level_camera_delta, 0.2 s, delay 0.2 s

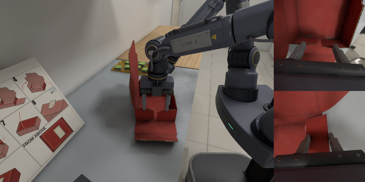R 69 393 729, -52 85 4, 8 0 100, 49. L 62 392 521, -1 100 1, 100 1 -9, 72. Base. Camera 468, -1 53 85, 100 2 0

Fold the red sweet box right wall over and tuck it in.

R502525500501500514482 L501512499500500499502 B500500500
